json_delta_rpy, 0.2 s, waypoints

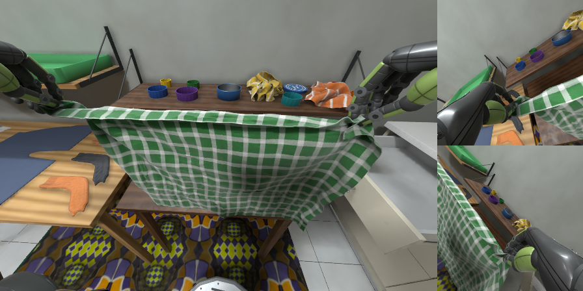R 355 -182 1224, 22 13 -97, 83 49 25, 0, tips 17 43 124, 23 56 125, 6 52 126, -13 49 122, -28 50 109. L 296 370 1224, 24 7 -97, -92 -30 -25, 0, tips 22 -57 119, 21 -71 125, 4 -43 122, -13 -54 121, -28 -56 109. Base. Head 10 40. Camera 104 15 1342, 75 13 -64, 17 -98 0

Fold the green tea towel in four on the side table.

{"right": {"position": {"x": 1.3, "y": -0.6, "z": -0.6}, "rotation": {"roll": 0.4, "pitch": -0.7, "yaw": 0.0}, "thumb": {"thumb_x": 2.5, "thumb_y": 31.9, "thumb_z": -17.3}, "index": {"index_x": -2.4, "index_y": -15.7, "index_z": -6.9}, "middle": {"middle_x": -0.5, "middle_y": -10.7, "middle_z": -5.5}, "ring": {"ring_x": 0.9, "ring_y": 0.5, "ring_z": 0.1}, "little": {"little_x": 0.1, "little_y": 0.0, "little_z": 0.0}}, "left": {"position": {"x": 1.2, "y": 0.9, "z": 0.1}, "rotation": {"roll": 0.2, "pitch": 0.1, "yaw": -0.2}, "thumb": {"thumb_x": -3.1, "thumb_y": -16.4, "thumb_z": -10.2}, "index": {"index_x": -0.5, "index_y": 17.1, "index_z": -4.5}, "middle": {"middle_x": 0.6, "middle_y": 1.8, "middle_z": -1.8}, "ring": {"ring_x": 0.0, "ring_y": 0.1, "ring_z": 0.0}}, "base": {"forward": -0.1, "left": 0.3, "turn_left": 0.0}, "head": {"pan": 0.1, "tilt": 0.0}}
